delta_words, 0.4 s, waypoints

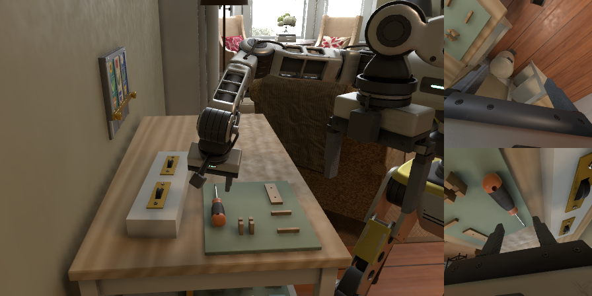R -20 392 716, -4 87 49, -98 -12 13, 56. L 205 233 423, 0 100 0, 59 0 -81, 110. Base. Camera 483, 0 39 92, 100 0 0

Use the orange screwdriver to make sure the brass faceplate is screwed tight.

R right 9 down 19 near 14 tipaway 2 ccw 12 tipright 7 L right 0 B500500500
